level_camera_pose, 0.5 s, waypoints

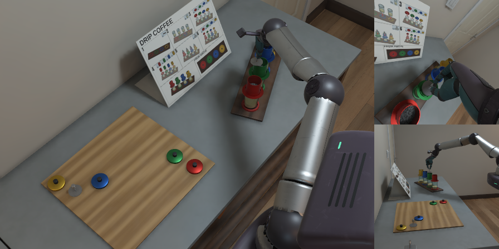R 270 1101 1165, -1 100 0, 4 0 100, 2, tips 15 34 124, 16 57 126, 6 45 63, -11 43 56, -22 42 51. Base. Camera 2180, 0 80 60, 100 0 0
R567775541499600500504500600002t500500500i500500500m500500500r500500500l500500500 B500500500

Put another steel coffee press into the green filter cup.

R574777545500600500506500600000t502510497i502489496
